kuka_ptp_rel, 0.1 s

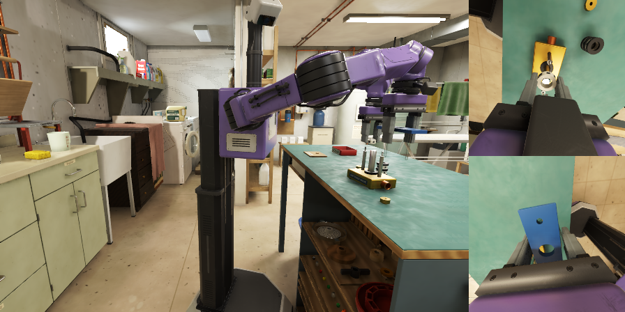R joints 110 45 88 96 -32 -124 -18, 509 -187 209, 0 0 -100, -92 -40 0, 58. L joints 124 23 64 92 93 96 -36, 497 63 171, -1 0 -100, 92 40 -1, 37. Torso joints 743. Base. Camera 260 -958 307, -28 93 -22, 96 29 0

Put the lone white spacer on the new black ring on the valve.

R: GRIP(54.2)
L: PTP_REL {A1 -0.10, A2 -0.21, A3 0.02, A4 -0.27, A5 0.00, A6 0.01, A7 -0.05}
L: GRIP(32.2)
